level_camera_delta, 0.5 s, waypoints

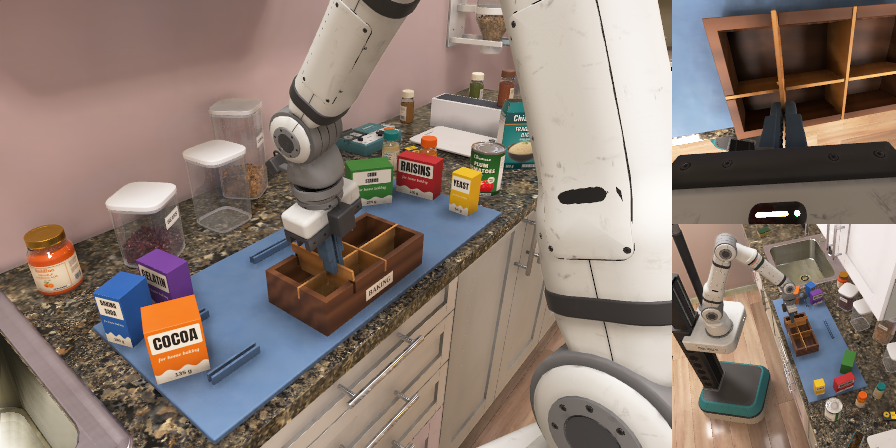R -14 408 622, 12 98 16, 65 -20 73, 3. Camera 503, -1 48 88, 100 2 0

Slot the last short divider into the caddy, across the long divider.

R503506504483500515497
